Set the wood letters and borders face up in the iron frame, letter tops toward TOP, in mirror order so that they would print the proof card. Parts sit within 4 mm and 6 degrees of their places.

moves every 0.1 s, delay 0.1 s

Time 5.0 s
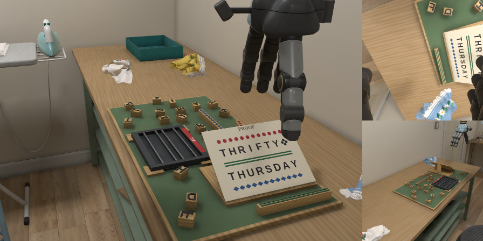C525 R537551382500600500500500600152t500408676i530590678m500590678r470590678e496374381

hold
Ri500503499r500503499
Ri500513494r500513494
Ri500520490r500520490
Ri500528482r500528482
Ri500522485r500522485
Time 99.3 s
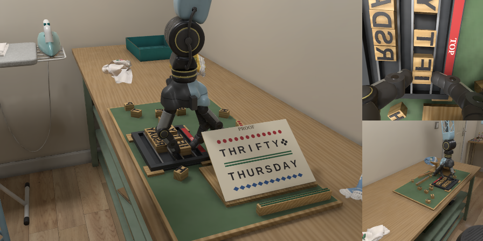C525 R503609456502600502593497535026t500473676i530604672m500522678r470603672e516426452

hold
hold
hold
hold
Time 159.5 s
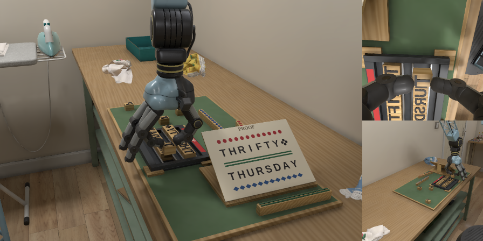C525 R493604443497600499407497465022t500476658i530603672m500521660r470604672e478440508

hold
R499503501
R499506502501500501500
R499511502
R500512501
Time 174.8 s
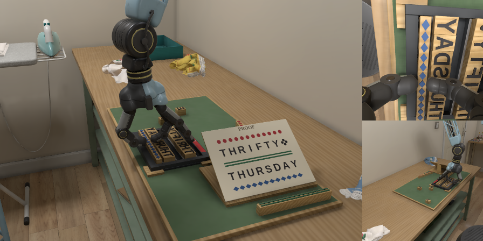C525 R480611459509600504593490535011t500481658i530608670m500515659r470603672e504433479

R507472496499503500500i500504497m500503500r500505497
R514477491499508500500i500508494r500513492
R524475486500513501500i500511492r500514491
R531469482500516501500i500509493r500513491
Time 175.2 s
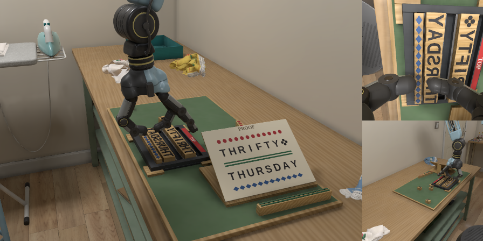C525 R482602457509600502595490531016t500479658i530609670m500518660r470607670e504423476

R534465479500517501500i500506495r500510492
R533467479500518501500i500510492r500508494
R536475478500519501500i500511491
R541484476500521502500r500503498
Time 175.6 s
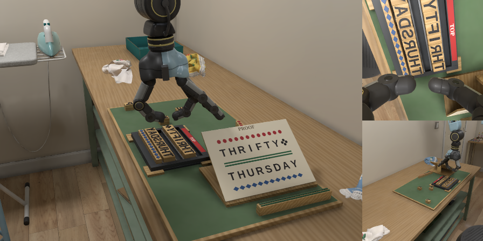C525 R495589450509600501599491508017t500478658i530615666m500518660r470622659e507406459

R544493474500523502500i500505496
R545499473500523501500i500502498
R545503473500523501500
R545504473500523501500
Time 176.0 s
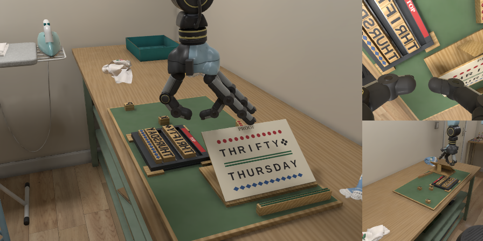C525 R512585439506600499597494477017t500478658i530624658m500518660r470624658e511400442

R544508473500523501500
R543512474500523500500i500503497
R542517475501522500500
R542519475501522500500
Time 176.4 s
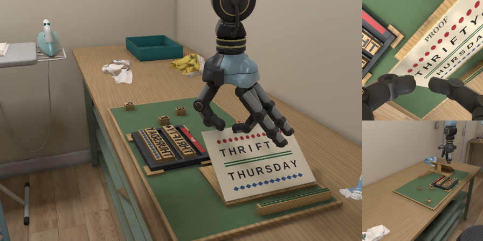C525 R529588428504600497585495447017t500478658i530623659m500518660r470624658e515404431

R541520474501521501500
R541520475501521500500
R540521476501521500500
R540521474500522500500
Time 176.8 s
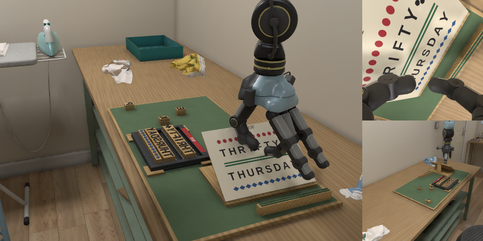C525 R546596418501600498565498424017t500478658i530622659m500518660r470623658e520414424

R540520475500521500500
R537518478501519499500
R528514484501514499500
R518509488500509499500
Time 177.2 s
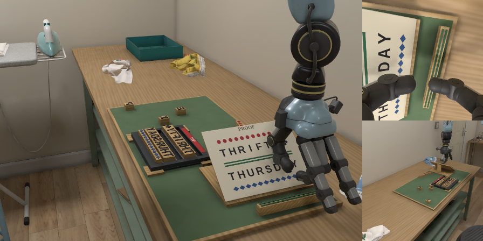C525 R560603409500600498543499410017t500478658i530622659m500518660r470623658e523426421

R508504495500504499500
hold
hold
R500500499500500500500
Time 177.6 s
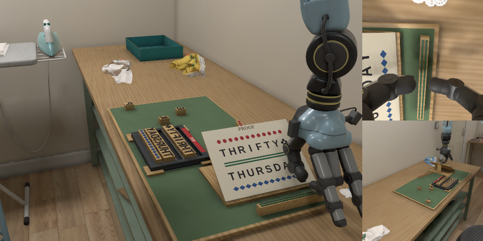C525 R566606405500600499533499405017t500478658i530622659m500518660r470623658e524430419

hold
hold
R493502497
R487505493
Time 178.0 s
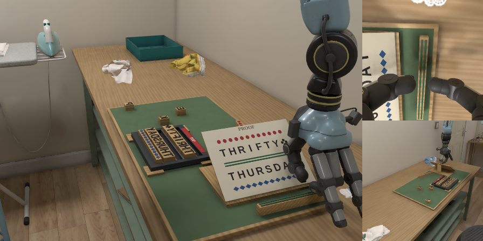C525 R566607405500600499533499405017t500478658i530622659m500518660r470623658e524431419

R485509492
R487512495
R491514497
R495513498
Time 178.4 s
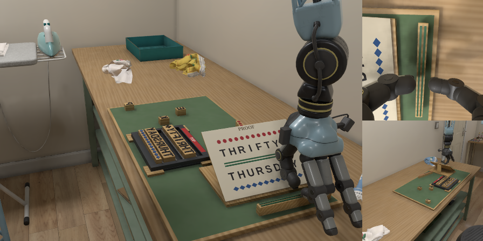C525 R561610403500600499533499405017t500478658i530622659m500518660r470623658e525432416

R498508499
hold
hold
hold
R500500500t500504500i500502498m500497500
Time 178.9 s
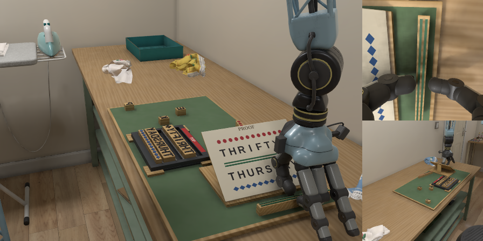C525 R560613402500600499533499405017t500478658i530622659m500518660r470623658e525435415

Rt500505500m500496500
Rt500505500
Rt500501500m500496500
Rt500498500m500499500
Rt500500499i500502498r500499500
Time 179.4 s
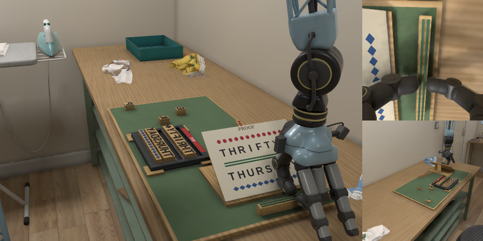C525 R560613402500600499533499405010t500482658i530621660m500515660r470623658e525435415

Ri500500499r500498501
Ri500499500m500499499r500498502
hold
Rt500501500i500502498r500502498
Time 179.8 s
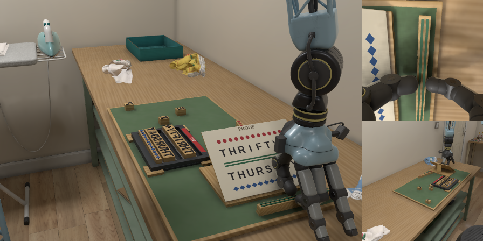C525 R560613402500600499533499405009t500482657i530618663m500514660r470618663e525435415

Rm500499500r500501499
Rt500502500i500504497m500498500
R500499500t500502499i500502498m500497499r500499500
Ri500500499r500498501
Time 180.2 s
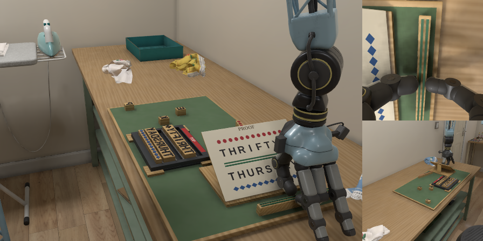C525 R560613402500600499533499405009t500482657i530615665m500514659r470617664e525435415

R500497500t500503499i500497502m500496498r500498502
R500494500i500493505m500497499
R500483500i500492505r500502499
R499472501500499500500i500493505
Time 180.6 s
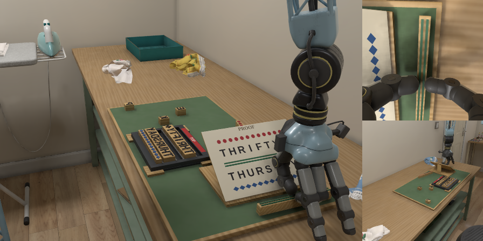C525 R560612402500600499533499405007t500483657i530614666m500513659r470613667e525433415

R493471506500495500500i500495503m500496499r500499501
R485477513500490500500i500495503
R475478521500484500500t500503499i500497501
R469473528500480501500i500497501m500496498
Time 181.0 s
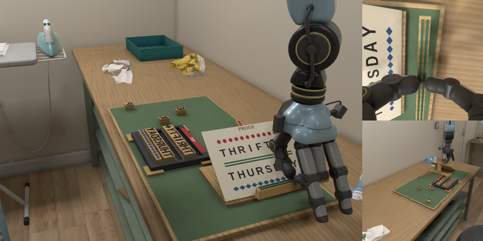C525 R557602404501600499539499408007t500483658i530606671m500513660r470612668e523423416

R466469530500477501500
R465470531500477501500
R466470530500477501500
R466471531500477501500
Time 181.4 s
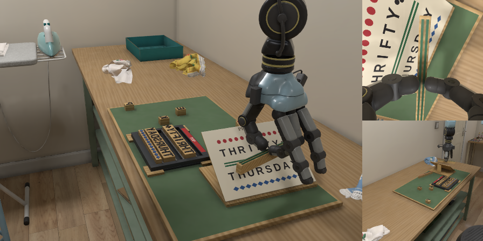C525 R545591416501600499564499424007t500483658i530603672m500513660r470612667e519409421

R464476533500476500500
R462484534500475501500
R461492535500474501500
R460498536500473501500
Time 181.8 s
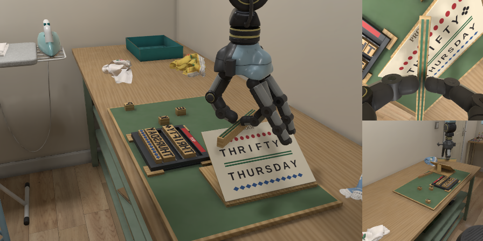C525 R532582428502600499584498445007t500483658i530603672m500513660r470612667e513398429

R458501536500472501500
R459502536500473501500
R461508534500474501500
R464516533500476501500
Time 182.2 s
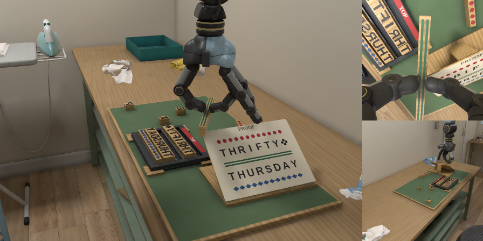C525 R514581444501600500599499485007t500483658i530603672m500513660r470612667e509396443

R467528529500478501500
R471536526501481500500
R474540523501483500500
R476537521501484500500
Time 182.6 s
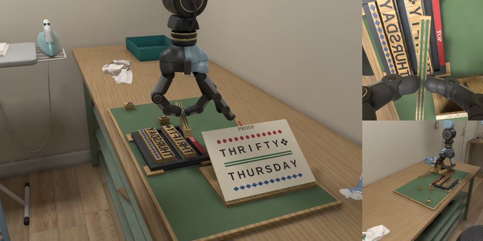C525 R501591456501600500599500517007t500483658i530603672m500513660r470612667e507406459

R481528516500488500500
R487518510500492500500
R495508504
hold
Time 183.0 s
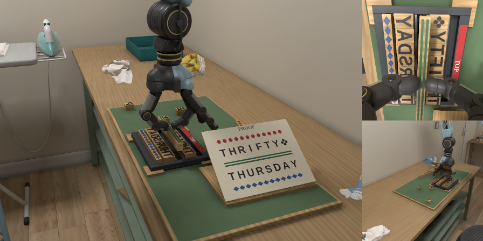C525 R494602463501600500594499533007t500483658i530603672m500513660r470612667e506419471

hold
R499499500500500500500
hold
R500500500
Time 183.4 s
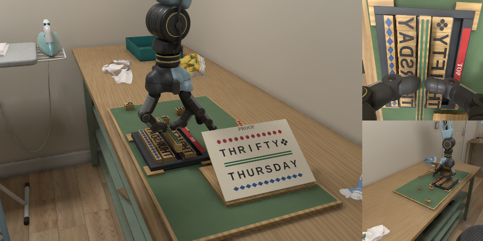C525 R493603464500600500594500535007t500483658i530603672m500513660r470612667e505420471

R500502500501500499500
R500504500503500497500e500506503
R499507501503500497500e502510501
R499510500503499499500
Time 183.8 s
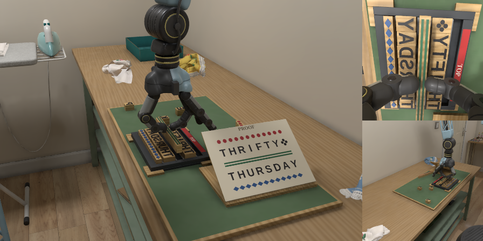C525 R493604464502600502594497535007t500483658i530603672m500513660r470612667e505421472

R500510500
R501507499501500500500
R500504500
R500502498
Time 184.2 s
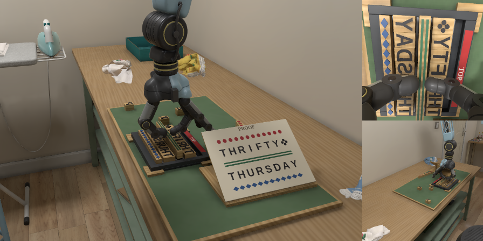C525 R493608464503600504593496536007t500483658i530603672m500513660r470612667e508425470

R500502497
R501503498499500499500
R500504501498500499500
R499504502498500499500
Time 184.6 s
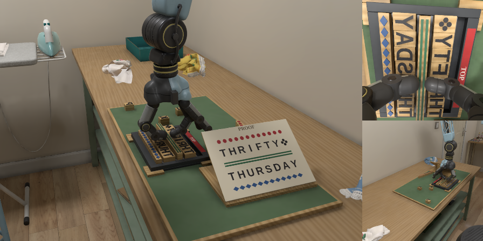C525 R493609463503600504593495535007t500483658i530603672m500513660r470612667e508426470

R499503501
R500501499499500500500
hold
hold
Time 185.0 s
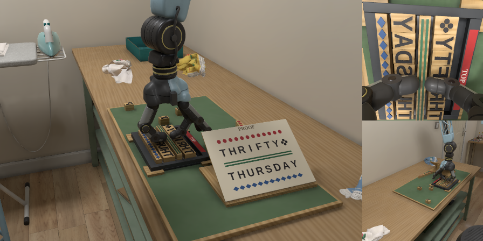C525 R493610464504600502593495535007t500483658i530603672m500513660r470612667e506427474

hold
R500500500t500502499
Rt500501500m500499500
Rt500499500m500501500
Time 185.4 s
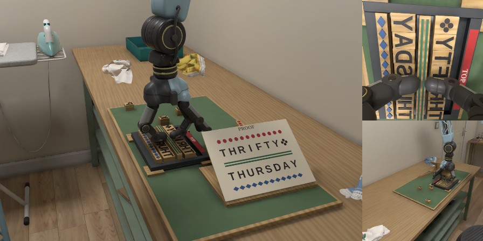C525 R493610464504600502593496535007t500483658i530603672m500513660r470612667e506427474

hold
Rt500498500m500502500
Rt500498500
Rt500498500m500502500
hold
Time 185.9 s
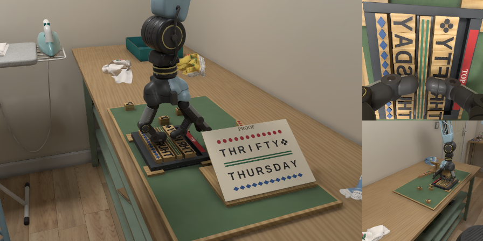C525 R493610464504600502593496535009t500482658i530603672m500514660r470612667e506427474

hold
hold
R500487500t500498500m500501500
R502476500t500496500m500503500
R512477504500502500500t500498500i500508495r500505497
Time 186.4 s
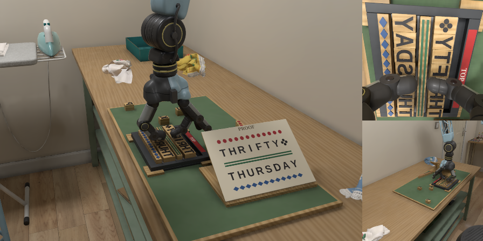C525 R493607464504600502593496535013t500480658i530603672m500516660r470612667e505426474

R523488508500503500500i500513492r500508494
R540494516500505501500i500514491
R551495520500506501500i500512492m500501500r500506495
R557497522499507501500i500510492r500506495
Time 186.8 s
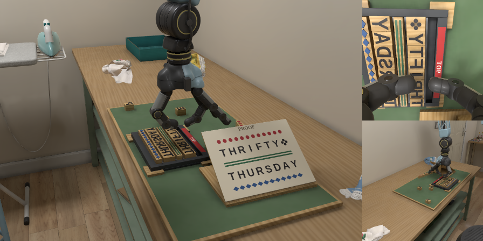C525 R504602468504600502595496531017t500478658i530615664m500518660r470619662e505418471

R557500521499507501500
R557503522500508501500i500504496r500503497
R557505521500508501500r500502498
R555508520500507500500
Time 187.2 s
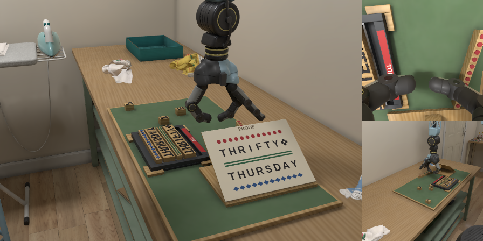C525 R527602477502600500598498520017t500478658i530623658m500519660r470623659e507419468

R550509520500506500500i500501499r500504497
R537509516500504500500
R524507510501503500500r500502498
R511504504
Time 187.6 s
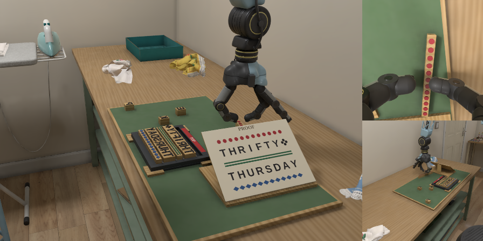C525 R545606483500600499599500513017t500478658i530624657m500519660r470624657e509427468

hold
R500500500500500499500
hold
hold
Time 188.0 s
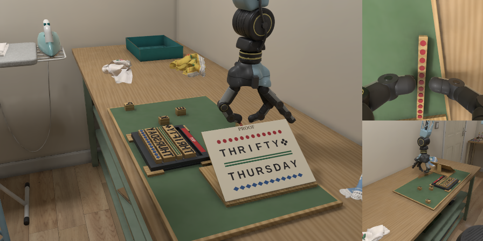C525 R547606484501600500599499512017t500478658i530624657m500519660r470625657e510429467

R501502493
R502505486500499500500
R502509484
R502512487
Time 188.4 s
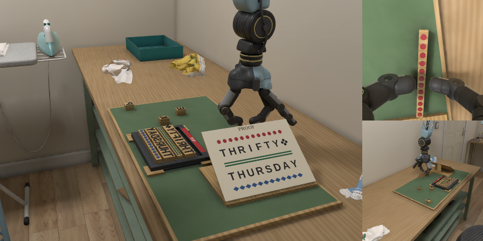C525 R547608481501600500599499513017t500478658i530624657m500519660r470625657e511429466

R502513492
R501513495
R500508497
hold
